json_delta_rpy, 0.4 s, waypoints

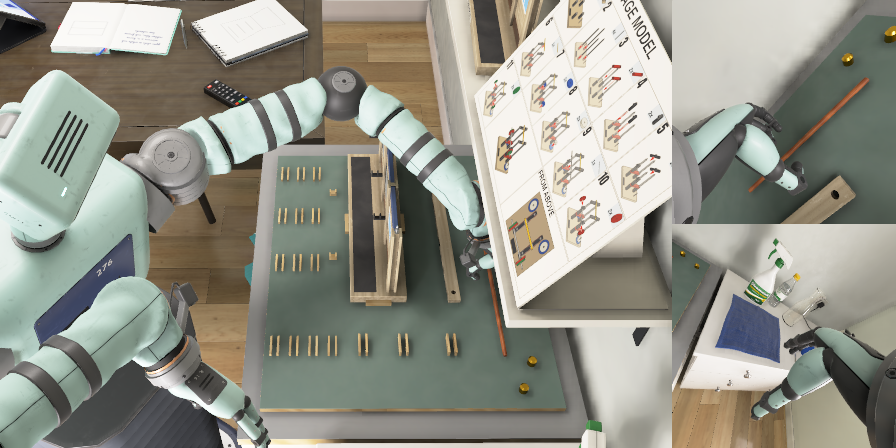R 430 -54 282, 0 0 -100, 100 0 0, 81, tips 13 -10 103, 18 89 104, 3 90 105. L 583 492 53, -15 -10 -98, -84 -52 18, 34, tips 13 -8 94, 13 -71 95, 5 -37 62. Base. Camera 746 -316 1106, -34 56 -76, 85 53 0

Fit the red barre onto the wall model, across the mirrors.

{"right": {"position": {"x": -0.3, "y": -0.1, "z": 0.1}}, "left": {"position": {"x": -4.7, "y": 2.4, "z": -2.2}, "rotation": {"roll": 2.7, "pitch": -3.6, "yaw": 0.4}, "grip": 0.13, "thumb": {"thumb_x": 1.1, "thumb_y": -17.1, "thumb_z": -3.7}, "index": {"index_x": 1.3, "index_y": 17.9, "index_z": -3.6}, "middle": {"middle_x": 0.0, "middle_y": -0.1, "middle_z": 0.0}}, "base": {"forward": 0.1, "left": -0.1, "turn_left": 0.0}}
